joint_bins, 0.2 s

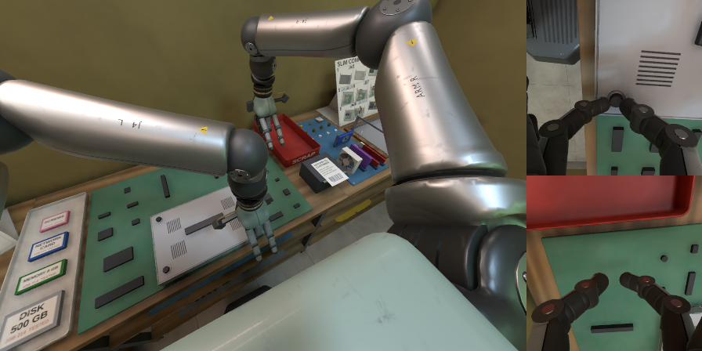R joints 118 27 -126 72 -77 30 -52, 637 -271 134, 0 0 -100, -100 -5 0, 11, tips 0 -15 145, 23 102 129, 0 13 146, -23 103 129. L joints 112 -6 -102 113 -69 12 32, 335 -98 55, 2 0 -100, 100 4 2, 9, tips 0 15 144, 23 -88 140, 0 -12 146, -23 -89 140. Torso joints 624. Base. Head -25 50. Camera 126 -35 546, 58 -27 -77, -42 -91 0

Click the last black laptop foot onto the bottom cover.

128 128 128 128 128 128 128 23 128 128 128 128 128 128 128 128 128 128 128 128 130 131 130 130 127 131 127 90 128 131 128 128 123 124 128 124 128 128 124 124 128 128 128 128 128 128
